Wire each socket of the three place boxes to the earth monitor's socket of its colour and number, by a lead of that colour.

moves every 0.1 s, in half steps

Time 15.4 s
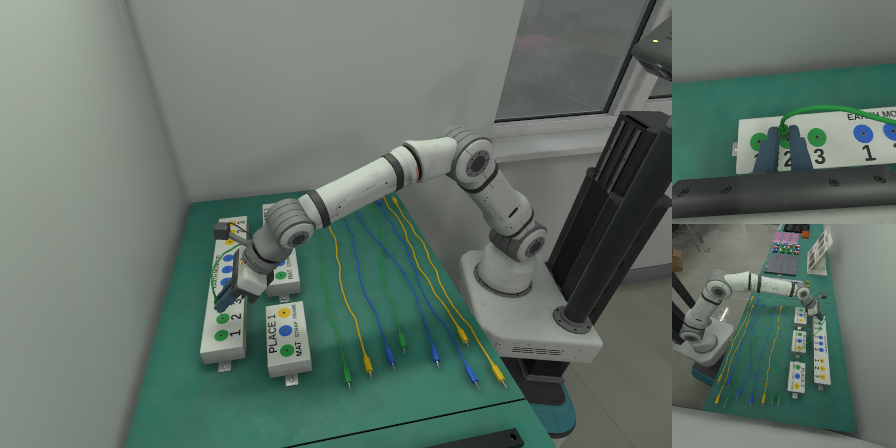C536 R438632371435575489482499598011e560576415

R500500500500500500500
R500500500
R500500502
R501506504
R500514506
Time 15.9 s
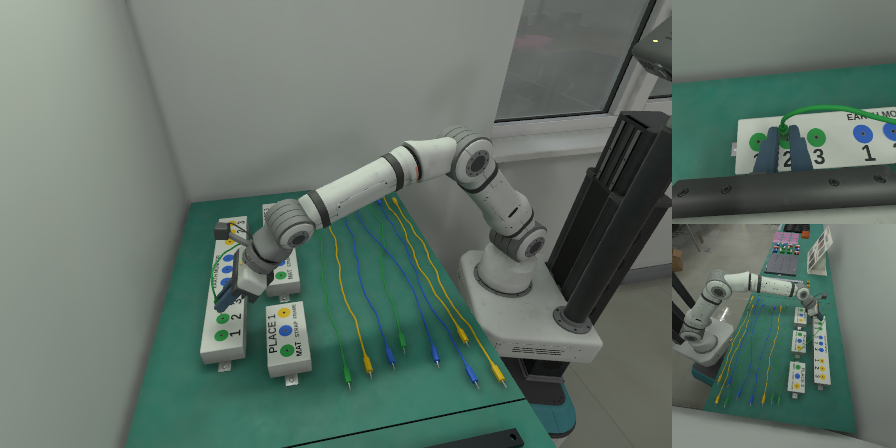C536 R438633371435575489482499598011e560576415

R501518504
R500518502
R500518500
R500516500
hold
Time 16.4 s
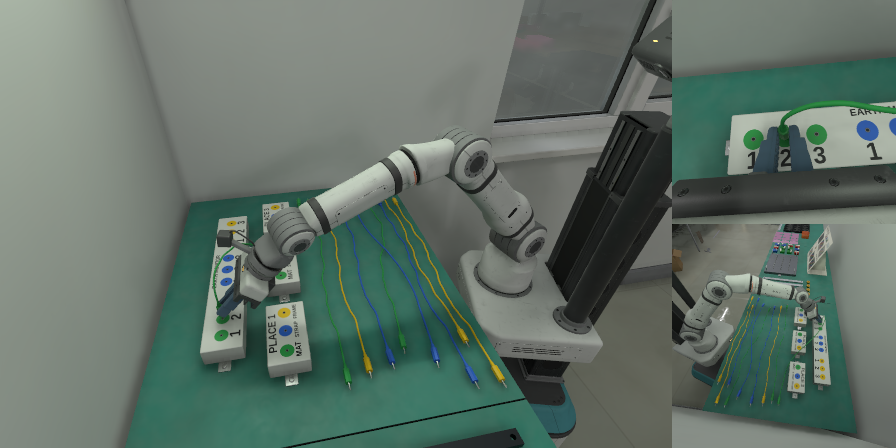C536 R438637371434574489482500598011e560576415

hold
hold
R502514500
R502524500
R502528500
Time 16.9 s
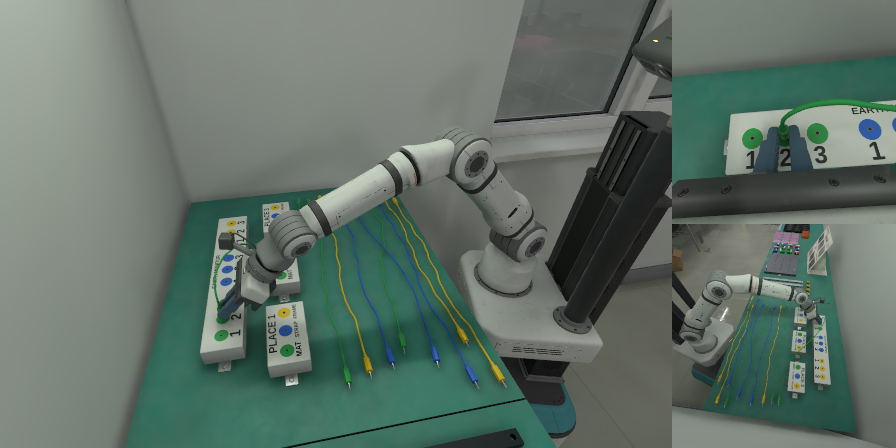C536 R438639371434574488482500598011e560576415

R502532500
R502528500
R502526500
R502518500
R502508500
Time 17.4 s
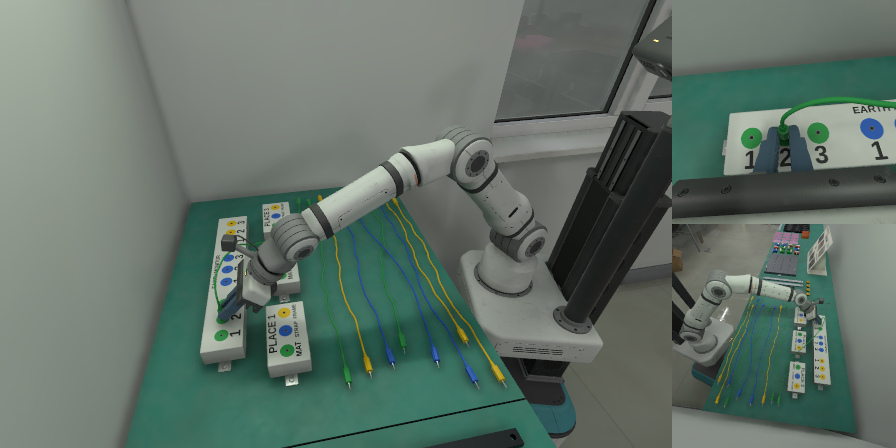C536 R438639371433573488482500598011e560576415

R500504500
R500500500
hold
hold
R501500502500500500510
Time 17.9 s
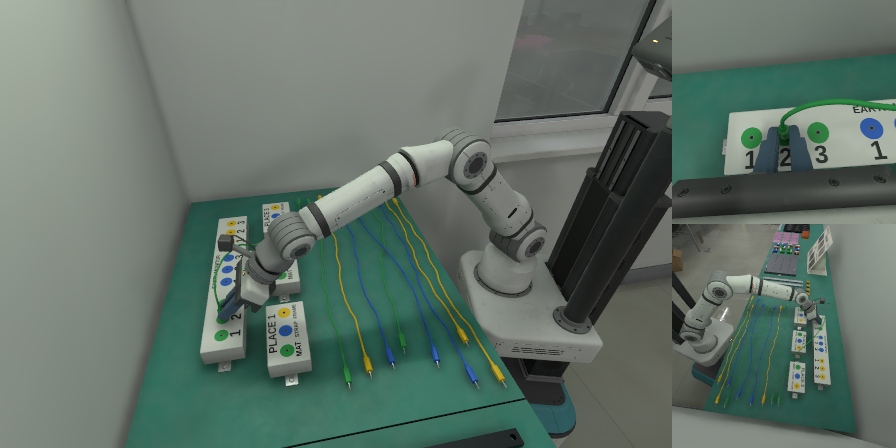C536 R438639371434575489482499598011e559577415

R501500502500500500509
hold
hold
R504492499
R514480501
